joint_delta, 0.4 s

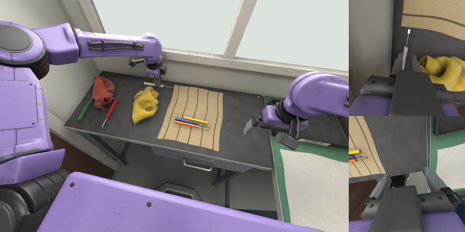R joints 159 52 28 132 -38 -81 77, 374 -230 922, 0 0 -100, -1 -100 0, 94. L joints 118 32 47 87 -52 -68 -27, 605 198 854, 20 0 -98, -98 0 -20, 23. Torso joints 657. Base. Head 12 58. Camera 118 15 1358, 52 11 -85, 21 -98 0

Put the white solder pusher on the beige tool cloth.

L499504497499498503495500 B500500500
